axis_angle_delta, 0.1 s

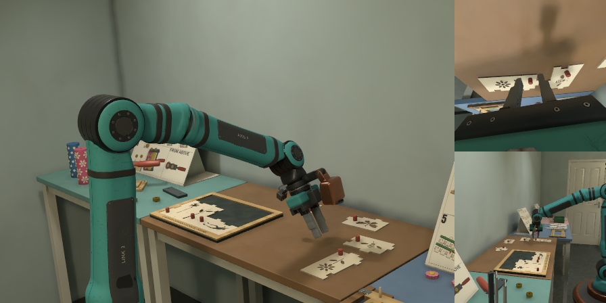R 655 33 839, 21 -40 -89, 88 47 0, 32. Camera -192 -1254 1466, 40 88 -24, 90 -43 -7

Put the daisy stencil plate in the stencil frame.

position: 1.3 -2.9 0.0; rotation: -0.02 0.05 -1.00 11.0
